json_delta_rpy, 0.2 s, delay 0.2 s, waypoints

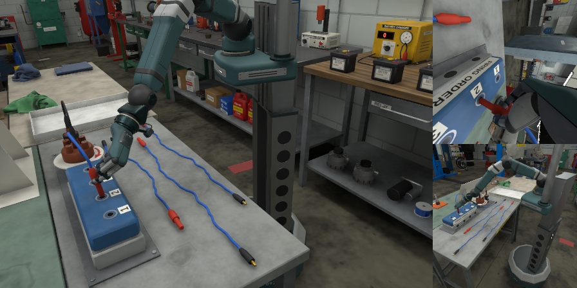R 586 546 988, 79 3 -61, -12 99 -11, 7, tips 18 32 124, 15 62 125, 7 45 63. Base. Camera 415 1296 1414, -17 -88 -45, -98 21 -5

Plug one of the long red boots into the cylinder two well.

{"arm": {"position": {"x": 0.0, "y": 0.0, "z": -6.0}, "grip": 0.00, "thumb": {"thumb_x": -0.6, "thumb_y": 13.6, "thumb_z": -4.0}, "index": {"index_x": 2.4, "index_y": -14.2, "index_z": -4.4}, "middle": {"middle_x": -0.1, "middle_y": 0.2, "middle_z": 0.2}}}
